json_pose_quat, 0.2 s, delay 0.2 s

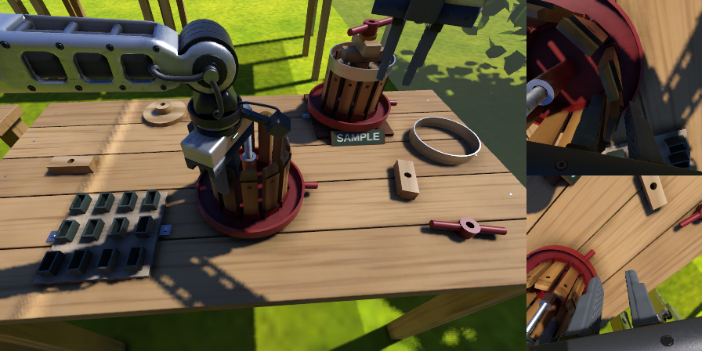R 459 -219 288, -1 0 -100, -49 -87 0, 25. L 397 40 135, 0 0 -100, -87 50 0, 25. Base. Head -3 49. Camera 118 -5 466, 65 -4 -76, -6 -100 0
{"right": {"position": [0.459, -0.219, 0.288], "rotation": [0.001, -0.967, 0.256, 0.004], "gripper": 0.025}, "left": {"position": [0.397, 0.040, 0.135], "rotation": [0.000, 0.502, -0.865, 0.000], "gripper": 0.025}, "base": [0.000, 0.000, 0.000], "head": [-0.060, 0.857]}

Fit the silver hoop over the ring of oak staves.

{"left": {"position": [0.394, 0.072, 0.197]}, "head": [-0.062, 0.856]}
